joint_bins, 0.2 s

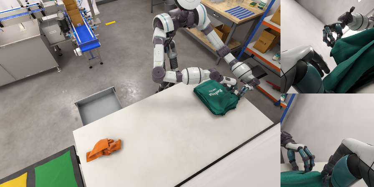R joints 91 34 -77 102 43 -38 34, 792 84 990, 29 28 -92, 65 64 40, 0, tips 21 42 153, 30 61 154, 7 64 155. L joints 64 27 -27 44 139 -80 -103, 837 215 853, 23 -85 -48, -13 46 -88, 49, tips 21 -23 153, 30 -93 155, 6 -93 155. Torso joints 477. Base. Camera 1195 -943 2094, -54 23 -81, 44 89 -5

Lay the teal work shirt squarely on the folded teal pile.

128 128 128 128 128 128 128 1 128 128 128 128 128 128 128 128 128 128 126 128 127 128 128 127 106 128 128 128 128 128 128 128 128 128 128 128 128 128
